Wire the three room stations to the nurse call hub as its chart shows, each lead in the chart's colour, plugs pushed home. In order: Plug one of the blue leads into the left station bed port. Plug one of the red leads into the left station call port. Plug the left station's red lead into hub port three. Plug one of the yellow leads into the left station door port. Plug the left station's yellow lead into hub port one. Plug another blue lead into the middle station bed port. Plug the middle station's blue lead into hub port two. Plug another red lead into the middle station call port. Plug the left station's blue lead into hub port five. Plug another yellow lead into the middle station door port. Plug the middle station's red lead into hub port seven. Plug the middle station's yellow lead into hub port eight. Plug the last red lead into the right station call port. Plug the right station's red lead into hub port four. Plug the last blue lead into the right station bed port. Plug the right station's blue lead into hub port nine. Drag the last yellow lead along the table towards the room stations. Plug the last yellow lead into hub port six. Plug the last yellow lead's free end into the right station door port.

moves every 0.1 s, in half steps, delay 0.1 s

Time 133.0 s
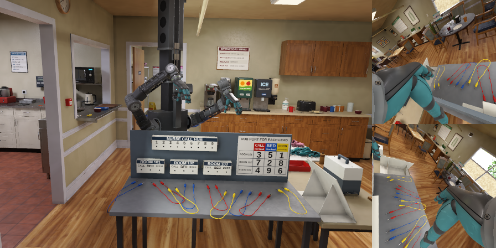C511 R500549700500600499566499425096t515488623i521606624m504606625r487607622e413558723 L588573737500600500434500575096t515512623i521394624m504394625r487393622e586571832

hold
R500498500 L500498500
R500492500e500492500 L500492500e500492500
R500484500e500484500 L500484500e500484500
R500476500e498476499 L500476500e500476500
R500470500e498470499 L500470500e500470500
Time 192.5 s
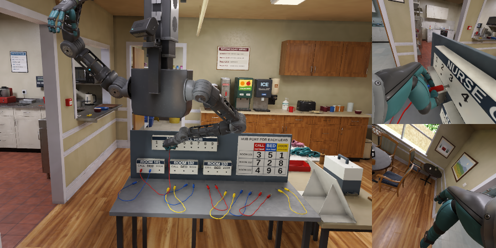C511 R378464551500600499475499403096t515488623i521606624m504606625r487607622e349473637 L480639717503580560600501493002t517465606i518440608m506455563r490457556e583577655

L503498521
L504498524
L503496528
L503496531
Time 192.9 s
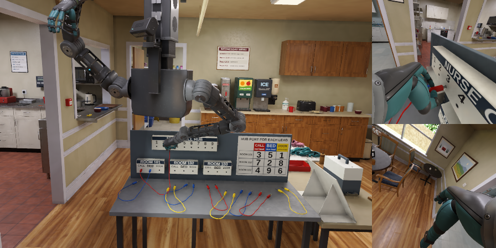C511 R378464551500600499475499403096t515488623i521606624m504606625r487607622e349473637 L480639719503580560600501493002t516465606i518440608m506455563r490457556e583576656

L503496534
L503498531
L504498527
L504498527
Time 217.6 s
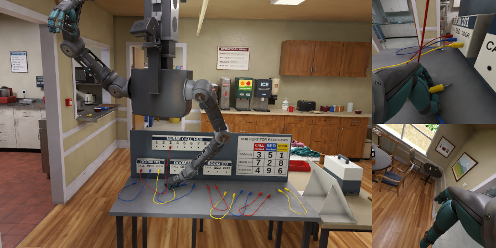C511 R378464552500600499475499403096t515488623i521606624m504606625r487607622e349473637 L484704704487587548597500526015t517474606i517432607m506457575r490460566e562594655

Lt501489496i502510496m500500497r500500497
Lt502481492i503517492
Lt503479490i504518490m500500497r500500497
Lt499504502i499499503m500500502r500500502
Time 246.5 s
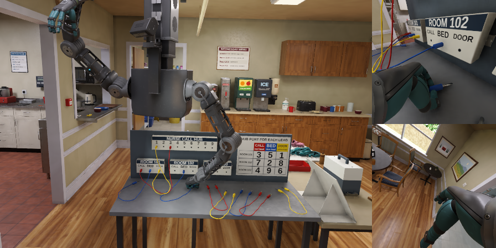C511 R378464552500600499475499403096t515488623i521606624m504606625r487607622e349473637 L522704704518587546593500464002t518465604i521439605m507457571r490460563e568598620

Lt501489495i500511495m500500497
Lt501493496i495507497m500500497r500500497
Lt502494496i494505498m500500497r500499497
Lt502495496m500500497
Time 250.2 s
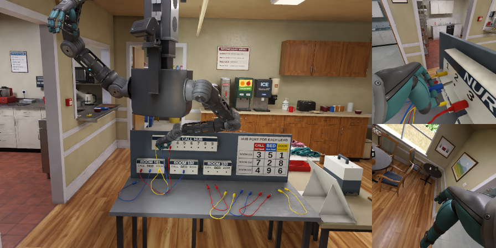C511 R378464552500600499475499403096t515488623i521606624m504606625r487607622e349473637 L467637712500587549600500499001t518464606i518441607m506455562r490457555e577576665

L499516504500498500500
L501522506
L501520506
L501514508
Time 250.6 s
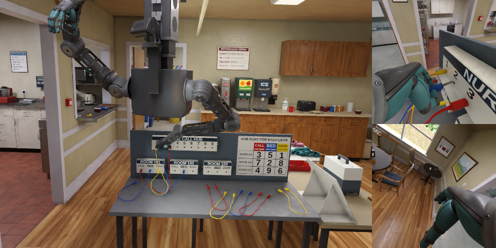C511 R378464552500600499475499403096t515488623i521606624m504606625r487607622e349473637 L468641713500587549600500500001t518464606i518441607m506455562r490457555e576577665

L498504509
L500500510
L501498508
L501494506
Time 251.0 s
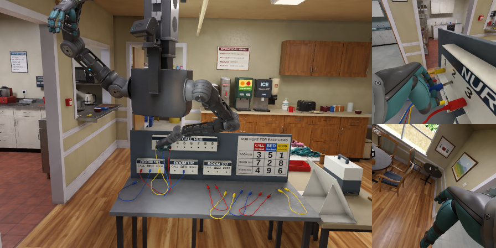C511 R378464552500600499475499403096t515488623i521606624m504606625r487607622e349473637 L467642715500587549600500500001t518464606i518441607m506455562r490457555e575577666

L499490504
L500488503
L500488503
L502492501
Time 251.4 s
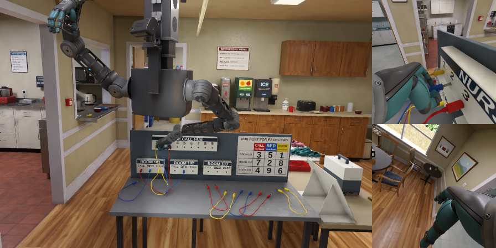C511 R378464552500600499475499403096t515488623i521606624m504606625r487607622e349473637 L467640715500587549600500500002t518465606i518441607m506455562r490457555e575576667

hold
hold
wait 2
L500500503
L499500507
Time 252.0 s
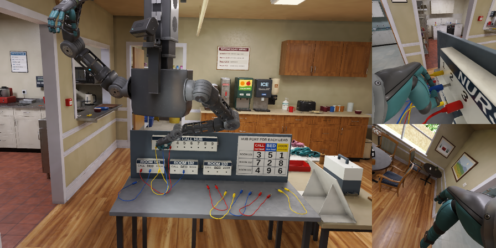C511 R378464552500600499475499403096t515488623i521606624m504606625r487607622e349473637 L468639716500587549600500500002t518465606i518441607m506455562r490457555e576575667

L500498510
L500498513
L502500517i502511493m500500501r500500501
L502500520t502488494i503513492
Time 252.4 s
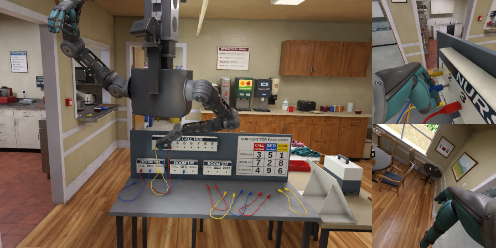C511 R378464551500600499475499403096t515488623i521606624m504606625r487607622e349473637 L467639717500587549600500500002t517465606i518441607m506455562r490457555e575575668

L502498523t503486492i503515490e499500502
L502498520t503484491i504517489e498504499
L507498524t503482489i501519486e500504497
L507496526t504480488i503520485e498504499
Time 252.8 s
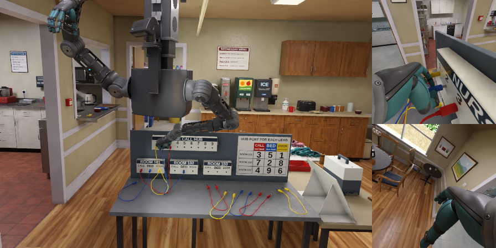C511 R378464551500600499475499403096t515488623i521606624m504606625r487607622e349473637 L467639719500587549600500500002t516465606i518441607m506455563r490457556e575575668

L503496528t505480488e497500503
L505496532e495496509
L505496535
L504498529
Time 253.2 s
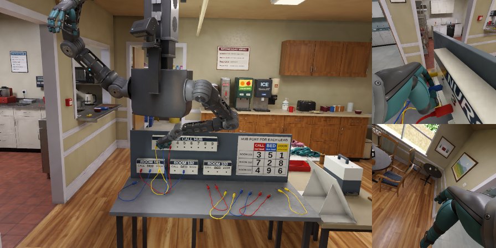C511 R378464551500600499475499403096t515488623i521606624m504606625r487607622e349473637 L467639722500587549600500500001t516464605i519440607m506455563r490457556e574575668

L502496525
L504496524
Lt505480487i504520487
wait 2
L502498510t503489495i502511494
L500500497t501500500i500501500
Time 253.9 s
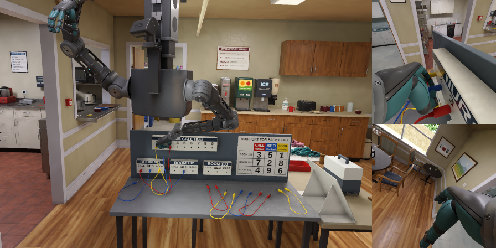C511 R378464551500600499475499403096t515488623i521606624m504606625r487607622e349473637 L467639722499587549600501501001t515464605i518440608m506455563r490457556e574575669

L499500494t500503501i500498500
Lt500505501i500496500
L500502497t500505501i500496499
L500502497t500504501
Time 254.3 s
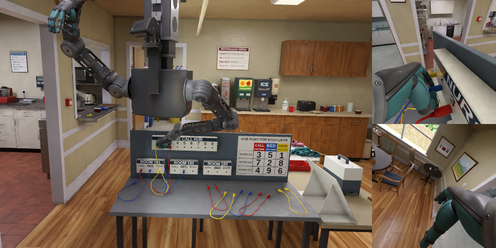C511 R378464552500600499475499403096t515488623i521606624m504606625r487607622e349473637 L467639722500587550600500500004t516466606i518438608m506455563r490457556e574576668

hold
Lt499503500
Lt499504499
L503500497t498504499
L504496495t498504500
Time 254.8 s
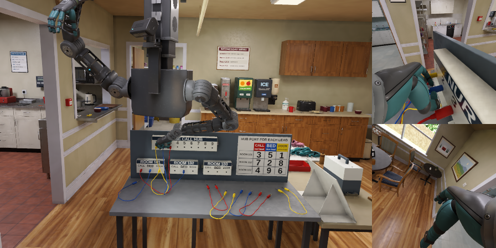C511 R378464552500600499475499403096t515488623i521606624m504606625r487607622e349473637 L467639721500587549600500500008t516468604i518436607m506455563r490457556e574576668

L505488491t498504501
L506478487t498508502i499497501m500501503r500501502
L512466473t500508502m500501507r500502506
L523458459t502503501m500502507r500503507
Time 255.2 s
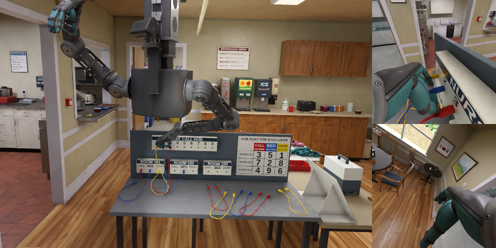C511 R378464552500600499475499403096t515488623i521606624m504606625r487607622e349473637 L468636719500587549600500500014t514474605i518434608m506456564r490457557e575575667

L556472450500498500500t503499501i500499500m500501507r500502506
L586490449m500500505r500501504
L603500450500498500500r500500503e581458408
L606500450500498500500e575454396
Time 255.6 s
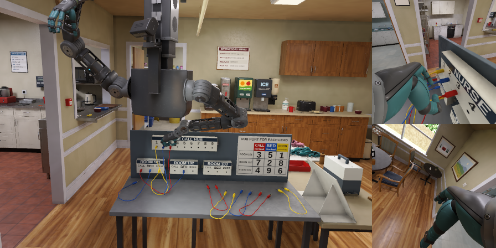C511 R378464552500600499475499403096t515488623i521606624m504606625r487607622e349473637 L480631709499587549600500501015t517475607i517432608m506457573r490460564e586570659

L606502450500498500500m500500501e567442400
L606502450500498500500e558432401
L605500451500498500500e547428399
L603500450500498500500e537428396
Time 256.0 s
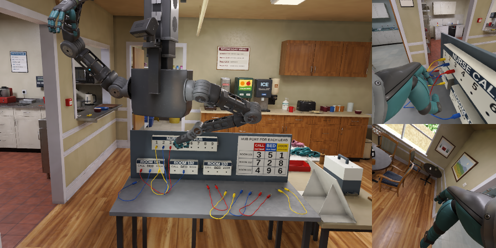C511 R378464552500600499475499403096t515488623i521606624m504606625r487607622e349473637 L502631699498587550600500502015t517474607i517432608m506457574r490460566e600559638

L598502454500496500500e526430402
L591502456e516434412
L581502458e507440425
L572502456500498500500e501446433
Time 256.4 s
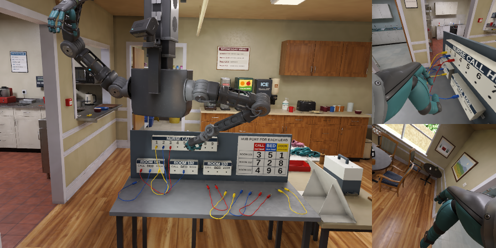C511 R378464552500600499475499403096t515488623i521606624m504606625r487607622e349473637 L522631689497587550600501504015t517474607i517432608m506457574r490460566e606544618

L564500457
L559500447500496500500
L552500434
L545500420500496500500
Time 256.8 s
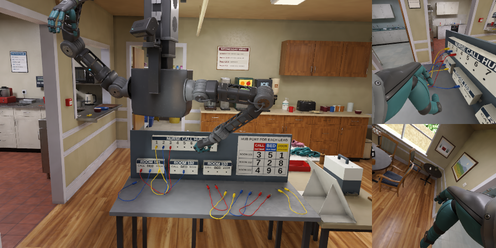C511 R378464552500600499475499403096t515488623i521606624m504606625r487607622e349473637 L535631679497587549600500505015t517474607i517432608m506457574r490460566e605534605

L532500405500494500500
L521500393500492500500
L513498386
L508498395502494501500
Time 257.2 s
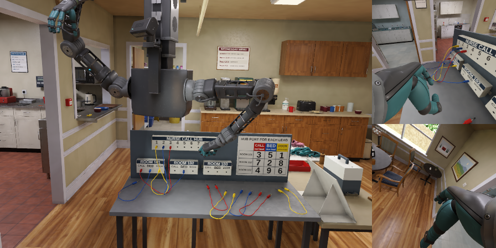C511 R378464552500600499475499403096t515488623i521606624m504606625r487607622e349473637 L541631659495587549600500509015t517474607i517432608m506457574r490460566e601523590

L502500432
L500502472
L501500496
L501500498
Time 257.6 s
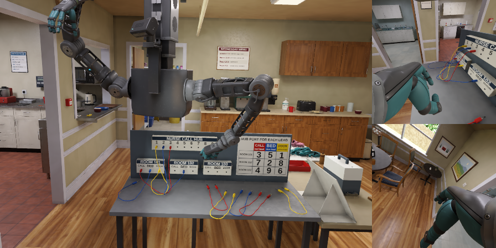C511 R378464552500600499475499403096t515488623i521606624m504606625r487607622e349473637 L541631647494587550599501511015t517474607i517432608m506457574r490460566e594518579

hold
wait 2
B504500506
B511502517
B519505530
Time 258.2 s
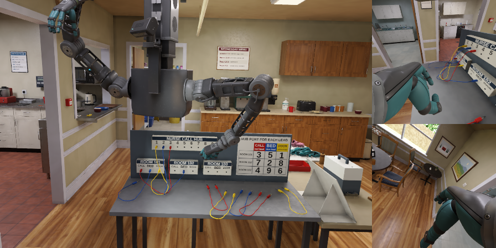C511 R378464551500600499475499403096t515488623i521606624m504606625r487607622e349473636 L541631647494587549599501511015t517474607i517432608m506457574r490460566e594518580

B527507542
B535507552
B541507562
B547506569
